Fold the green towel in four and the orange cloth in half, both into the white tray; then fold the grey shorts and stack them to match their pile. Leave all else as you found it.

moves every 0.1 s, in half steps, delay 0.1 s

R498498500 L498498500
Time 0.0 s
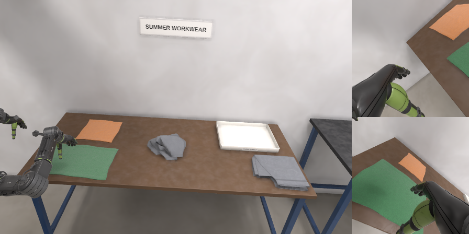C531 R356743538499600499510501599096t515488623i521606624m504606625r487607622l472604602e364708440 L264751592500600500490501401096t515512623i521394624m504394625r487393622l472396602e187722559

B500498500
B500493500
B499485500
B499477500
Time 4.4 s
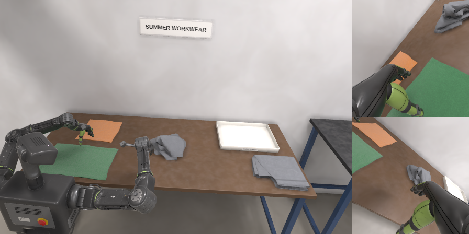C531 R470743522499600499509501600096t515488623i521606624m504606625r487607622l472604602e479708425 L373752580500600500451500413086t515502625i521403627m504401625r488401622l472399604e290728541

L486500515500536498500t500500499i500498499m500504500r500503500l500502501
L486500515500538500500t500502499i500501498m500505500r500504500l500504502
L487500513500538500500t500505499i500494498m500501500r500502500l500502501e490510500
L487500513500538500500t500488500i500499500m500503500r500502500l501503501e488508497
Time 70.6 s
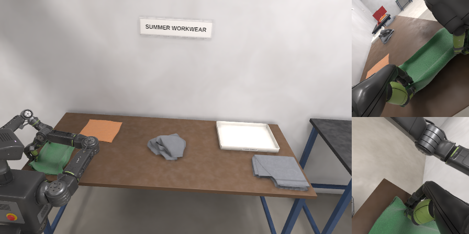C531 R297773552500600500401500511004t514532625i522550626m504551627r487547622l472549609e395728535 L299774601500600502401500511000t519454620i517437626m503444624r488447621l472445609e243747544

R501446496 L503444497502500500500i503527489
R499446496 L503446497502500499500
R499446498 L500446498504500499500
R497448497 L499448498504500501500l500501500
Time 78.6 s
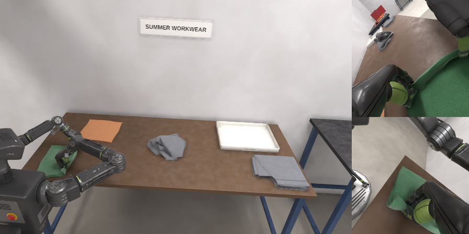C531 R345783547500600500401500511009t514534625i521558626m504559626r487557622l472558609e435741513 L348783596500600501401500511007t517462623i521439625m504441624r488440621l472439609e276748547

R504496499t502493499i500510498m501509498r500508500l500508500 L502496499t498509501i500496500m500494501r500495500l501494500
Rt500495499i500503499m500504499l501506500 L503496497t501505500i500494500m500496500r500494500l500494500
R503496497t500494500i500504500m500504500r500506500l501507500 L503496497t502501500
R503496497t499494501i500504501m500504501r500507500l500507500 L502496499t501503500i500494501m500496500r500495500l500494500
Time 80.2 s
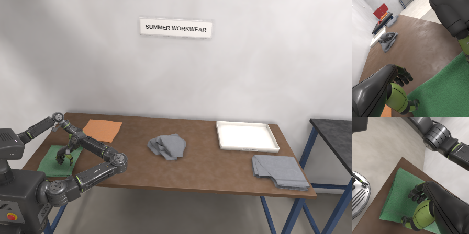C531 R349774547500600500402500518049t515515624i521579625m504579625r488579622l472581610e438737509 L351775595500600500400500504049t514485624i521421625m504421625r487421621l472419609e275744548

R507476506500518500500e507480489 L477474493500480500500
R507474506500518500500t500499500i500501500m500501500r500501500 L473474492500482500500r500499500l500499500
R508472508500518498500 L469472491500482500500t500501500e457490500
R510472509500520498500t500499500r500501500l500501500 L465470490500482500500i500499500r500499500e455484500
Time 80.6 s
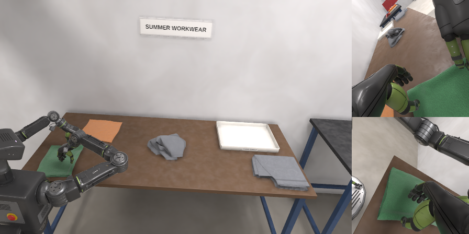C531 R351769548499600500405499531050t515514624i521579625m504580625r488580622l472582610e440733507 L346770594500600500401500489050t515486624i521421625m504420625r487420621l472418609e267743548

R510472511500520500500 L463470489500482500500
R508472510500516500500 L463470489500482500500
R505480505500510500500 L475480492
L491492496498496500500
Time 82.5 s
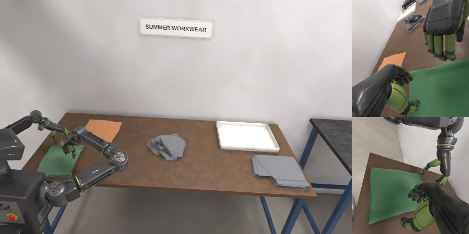C531 R355764555497600497421499561051t515514624i521580625m504580625r487580622l472583610e440730505 L326764588503600497413501451051t515486624i521420625m504420625r487419621l472418609e241743543

R502502517497526503500 L456504479495466497500
R502502519497526503500 L457504480494464499500
R502504519495528503500 L464506479494464499500
R502506519495528503500e495490505 L470506479495462497500
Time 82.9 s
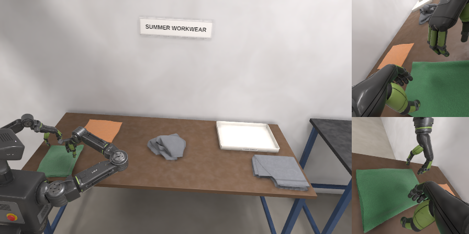C531 R355765559493600495434499575051t515514624i521580625m504580625r487581622l472583610e440730506 L317765584506600495428501430051t515486624i521420625m504420625r487419621l472418609e231744539

R502508517497528503500 L477508476497462497500
R500510516501528504500 L481510475499462498500
R496514516501530504500 L485516476501464496500
R492518515501530504500 L487520476501464496500
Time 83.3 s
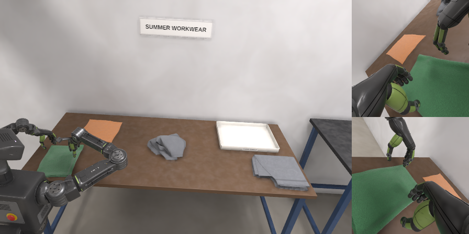C531 R356767563489599495452499588051t515514624i521580625m504580625r487581622l472583610e439729507 L312767579510599495451501413051t515486624i521420625m504420625r487419621l472418609e226745536

R489522514501528504500 L489524477499464496500
R489524514501528504500l500499500 L488526479499466496500i500501500r500501500
R487526513501526504500 L492528482501468496500e497506497
R485526513501524502500 L494528482501470496500
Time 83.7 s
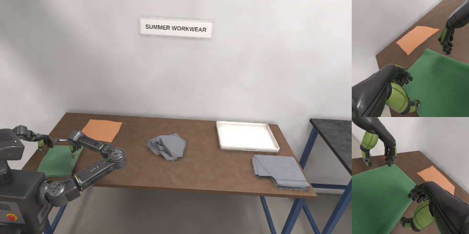C531 R353772567485599498472498596051t515514624i521580625m504580625r487581622l472582610e436730510 L310773575515599499475503403051t515486624i521420625m504420625r487420621l472418609e224747535

R485524511501522502500 L494526482500474498500
R488522509501520504500 L496526483500476498500
R490520508501518502500 L497524485500478498500
R490516506500514502500e484500515 L499518487499482498500
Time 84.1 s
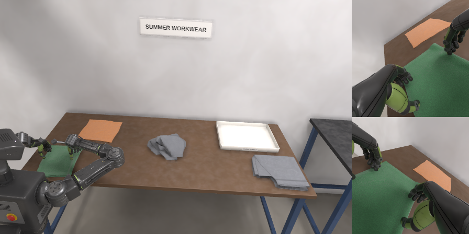C531 R350778570483598501488496599051t515514624i521580625m504580625r487581622l472582610e433732515 L309779572517599503494504400051t515486624i521421625m504420625r487420621l472418609e225750535

R493510503500508502500 L499510494
L499502496500498500500
hold
hold
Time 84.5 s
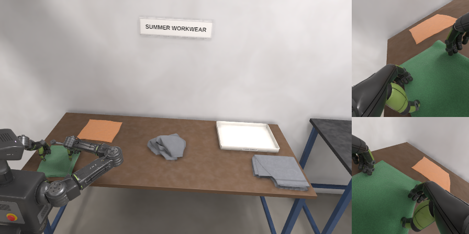C531 R349780571482598502493497600051t515514624i521580625m504580625r487581622l472582610e431732516 L309781571518598503500503400051t515486624i521421625m504420625r487420621l472418609e226751535

L500498500
hold
hold
R502498500
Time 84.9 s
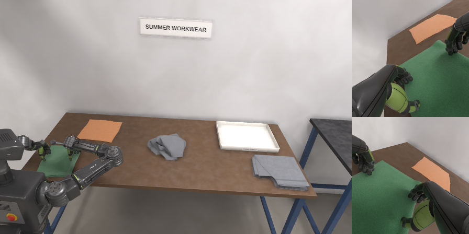C531 R349780570482598502493497600051t515514624i521580625m504580625r487581622l472582610e431732516 L309781571518598503500503400051t515486624i521421625m504420625r487420621l472418609e226751535

hold
hold
hold
R499502498 L500500498
R499506498 L500504498
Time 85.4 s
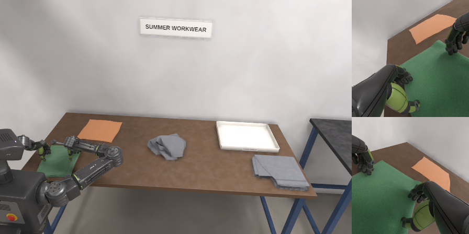C531 R350780571482598502493497600051t515514624i521580625m504580625r487581622l472582610e432732516 L309781571518598503500503400051t515486624i521421625m504420625r487420621l472418609e226751535

R499508498 L500510500
R499510498 L502512500
R499512496 L502512500
R499512498 L502512499
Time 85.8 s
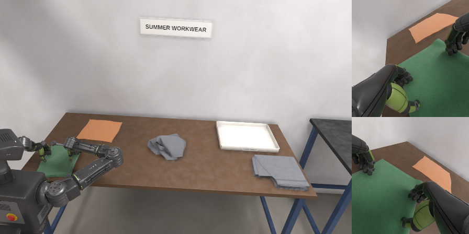C531 R349783570482598502493497600051t515514624i521580625m504580625r487581622l472582610e432734516 L310784571517598503500503400051t515486624i521421625m504420625r487420621l472418609e226752535

R499512498 L502512499
R497512497 L502512500
R499510498 L502510500
R499508498r500499500 L500510500t500499500m501500500
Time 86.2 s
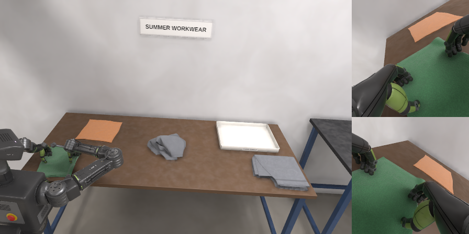C531 R349785570482598502493496600051t515514624i521580625m504580625r487581622l472582610e431735516 L310786571518598504500504400051t515487624i521421625m504421625r487420621l472418609e226753535

L500510498
Rt500501500 L500510498r500499500
Rt501500500m500499500 Li500499500
Lm500499501
Rt501501500r500496500l500497500 Li499500500r500503500l500504500
Rt501508499i500496500m500498500r500495500l500495500 L500506498t501492500i500504500m500501500r500506500l500506500
Rt501517497i499492499m500496499 L500504498t501483498i500509499m500504499
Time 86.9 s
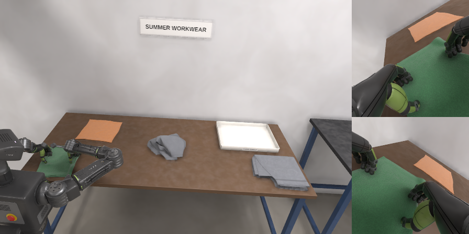C531 R349786570482598502493496600050t515514624i521580625m504580625r488578622l472580610e431735516 L310786571518598504500504400051t515487624i521421625m504421625r488421621l472420609e226754535

Rt502530493i499484497m500492498r500497500l500497500 L500502498t502470493i500516497m500508498r500504500l500503500
Rt503537487i499479495m500488497r500496500l500496500 Lt503462487i499521495m500512498r500505500l500504500
Rt503526490m500488498r500494500l500494500 L500502498t503473490i499516496m500511499r500506500l500506500
Rt501509498i500491499m500492500r500492500l500493500 Lt501492498i500508499m500508500r500508500l501508500
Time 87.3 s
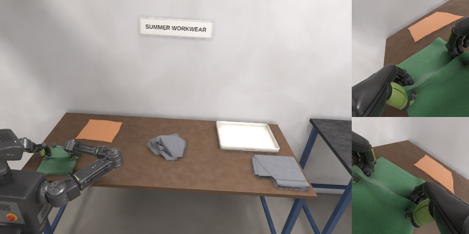C531 R349786570482598502493496600008t517544618i520564623m504570623r488573622l472575610e431735516 L310786572517598504500504400008t517456618i521436623m504430623r488428621l472426609e226754535

Rt500500501i500494500r500492500l501493500 Lt500501501i500506499r500507500l501508500
Rt499498502i500495500m500497501r500494500 L499502498500500500500t499503502i500505500m500504500r500506500
R500502498500500500500t499495503i500498500m500499501r500498500l500498500 Lt499506503i500503500m500502500r500502500l500502500
Rt499490503i500501500l500501500 Lt498513505i500495502m500497502r500499500l500498500
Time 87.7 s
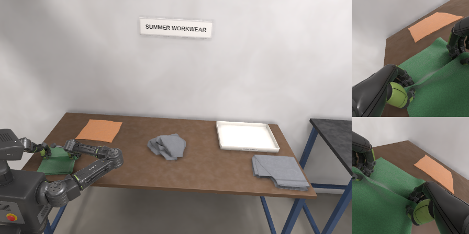C531 R349786570482598503493496600008t517541620i520563624m504566624r487566622l473567610e431735516 L310786572518598504500504400009t517459620i521437624m504434624r488436621l473434609e226754535

Rt499487504i501503501m500501501r500501500 Lt498515505i500495502m500499502r500497500l500497500
Rt499491503i501501501m500498501r500499500l500499500 L501502496500500500500t498509503i500499501m500502501r500499500l499500500
R500502498500500500500t499503500i500498500m499500500r500496500l500496500 Lt500494499i500505499m500501500r500504500l500504500
Rt501518495i499492498m500497499 Lt501480494i500511497m500504499r500505500l500505500
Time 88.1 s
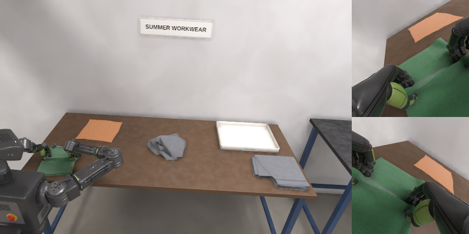C531 R349786570482598503493496600019t516531624i521565625m504565625r487566622l472567610e431735516 L310785571518598505500505400021t515470624i521435626m504434625r488434621l472433609e226754535

Rt503531487i499485495m500493497r500496500l500497500 L499504498t503469487i500516494m500507497r500505500l500504500
Rt504533483i499482493m500490497 Lt504469484i499517493m500509497
Rr500497500l500498500 Lt503471484i499518493m500509497r500502500l500502500
Rt503527484i500482493m501491497 Lt503471484i499518493
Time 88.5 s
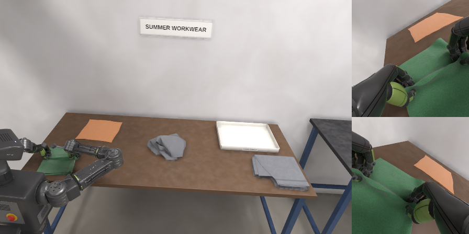C531 R349786570482598503493495600003t517544621i520561624m504563624r487562622l472563610e431736516 L310786571518598505500505400005t517458621i521440624m504437624r488440621l472438609e226754535

R500502498500500498500t504528484i500481493m501491497r500497500l500497500 Lt503471484i500519493m501509497r500502500l500502500
Rm501490497r500497499 L499502498502500500500t503471483i499520492m501510497
R501502496500500500500i498480492r500497499 Lt503470483i499521492r500502500l500502500
Rt503529483m500490496r500497499l500498500 Lm500510497r500502500
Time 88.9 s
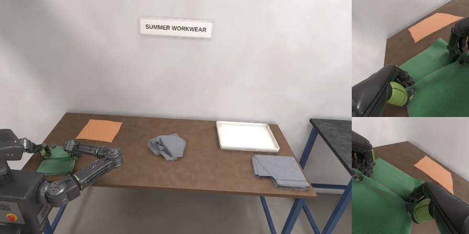C531 R349786570483598504492495600002t517544621i521560624m504562624r487559622l472560610e431735516 L310786571518598506500506400004t518457621i521439625m504438624r488441621l472440609e226754535

Ri499479492m500489496 Lr500502500l500502500
Rr500498500 Lt502469482i496522491m500511496r500502500
Rt504530483 Lr500502500l500502500
Ri501479491r500498500l500499500 Lt501468482r500502500
Rt505531482i501478491m501489495 Lm500511496
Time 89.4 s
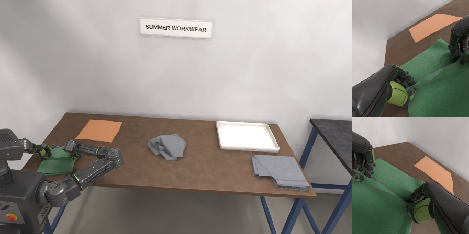C531 R349786570482598504492495600002t516544622i520560625m504561625r487557622l472558610e431736516 L310786572518598506500506400003t519457622i525440625m504439625r487444622l472443609e226754535

Rr500498500 Li495522490r500502500
R500502498l500499500 Lt502467481
R500500498 L499500498i495523490l500501500
R500498498 L499498498
R500496498m500488495 L499496498
R500492498 L499492498m501511495
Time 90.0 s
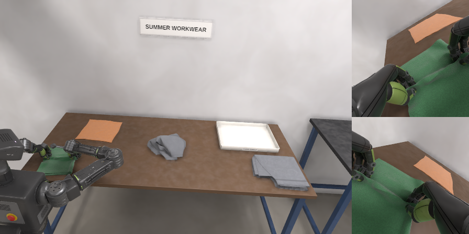C531 R349785570482598504492495600001t517544622i520560625m504560625r487556622l472557610e431735516 L310785571518598506500506400002t519457622i524440626m504440625r487445622l472444609e226754535

R500488498 L500488498r500502500
R500484498r500499500 L500484498
R500480498t504531481i499477490 L500480498
R500476498 L500476498
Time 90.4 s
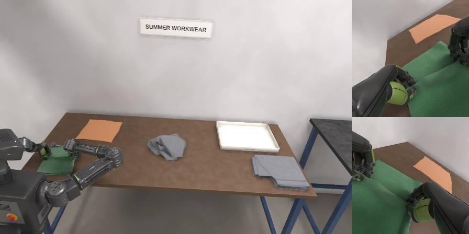C531 R349783570482598503493495600000t518544622i523560625m504558624r487555622l472557610e432734516 L310783571518598505500505400002t519457622i525440626m504440625r487446622l472444609e226752536

R500470500r501499500l500499500 L500470498i495524490e501478504
R500462500t500532481i491481491m501491496r501499500e499476498 L500462500
R498452500i490481492 L500452500m500512495
R498442500i493479491 L500442500t502467480l501501500
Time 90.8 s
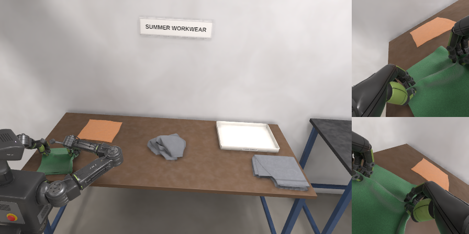C531 R349775571482598504493495600000t517545622i521560625m504556623r488554622l472556610e431729515 L310775572518598506500506400002t519457622i523440626m504440625r487446622l472444609e227747536

R500438502i499476490m501492497r500499500 L500440500t502466480
R501432502l501499500 L500434502i496524489
R501432502502502500500t503532481 L499434504
R501432504e493468496 L501432504502500500500
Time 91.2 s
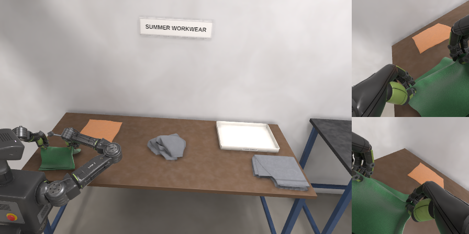C531 R349762571482598504493495600000t517545622i520561626m504556623r488554622l473555610e430724515 L310762572518598505500505400002t520457623i525440626m503441625r487447622l473445609e229740538

R501432506504502499500i500475489e493464494 L503432507504502501500
R502432509508502500500r500499500 L504432511506504499500i494524489r500501499
R506430512508502500500 L505430515508504500500
R507430516506504499500m501491496 L508430518508502500500
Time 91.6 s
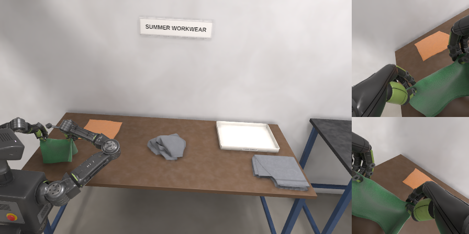C531 R350747574483598509495490599000t518546622i521561626m504557624r488553622l473555610e429717514 L311747575518598509498509400002t520457622i525440626m503441625r487447621l473445609e232733539

R508432518506504499500 L509432523508502500500m502511495
R510432521508504500500 L509432525508504500500
R510434521508502500500 L510434527506504499500
R508436520506502499500e486474497 L511436525507502497500
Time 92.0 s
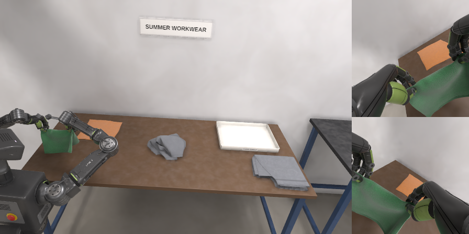C531 R352733579483598514497485599000t518546622i521561626m504557624r488553622l473555610e426712514 L313733581518597513496514401001t520457622i525440626m504441625r487447621l473445609e237726540

R508440520504502499500e486476499 L509440525507502497500
R508444518506502499500e486478499 L507446522506502499500
R507450516 L508450520
R507460512504502501500 L507458516504502501500
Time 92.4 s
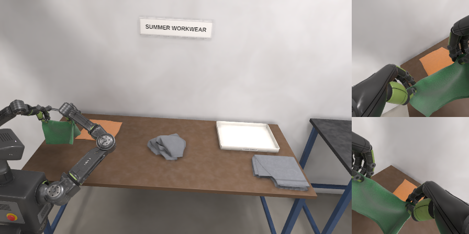C531 R353722583484597517498482598000t518546622i521561626m504557624r488553622l473555610e423707513 L315721587519597516495518402001t520457622i525440626m504441625r487447621l473445609e242720540

R504474507 L504474509
L501490502502500499500
L499498498
hold
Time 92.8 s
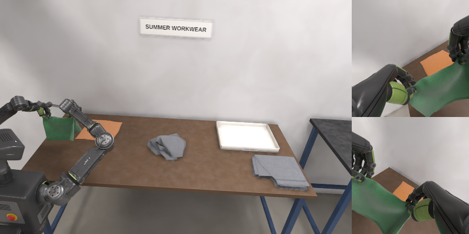C531 R354718585483597518499481598000t518546622i521561626m504557624r488553622l473555610e422706513 L315718588519597518494519402001t520457622i525440626m504441625r487447621l473445609e243719540

hold
hold
hold
hold
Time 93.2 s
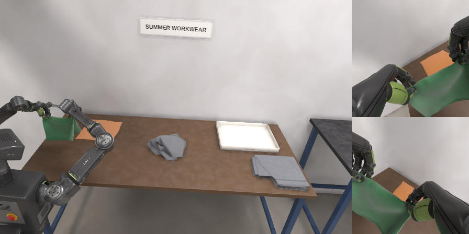C531 R354719585483597518499481598000t518546622i521561626m504557624r488553622l473555610e422706513 L315718588519597518494519402001t520457622i525440626m504441625r487447621l473445609e243719540

hold
hold
hold
hold
